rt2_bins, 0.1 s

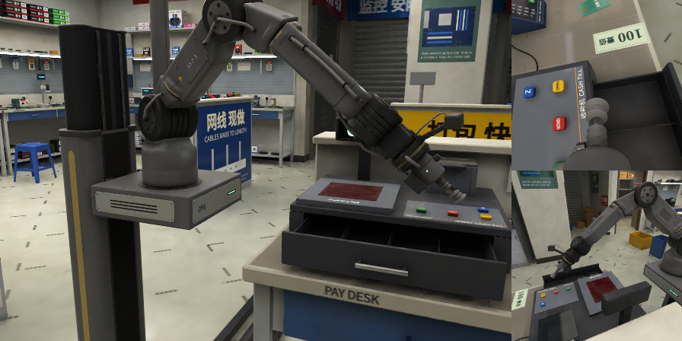R 731 -120 133, 76 2 -65, 3 -100 0, 40. Camera 675 -902 327, -38 90 -20, 92 39 0

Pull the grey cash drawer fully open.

0 117 116 127 128 129 118 0
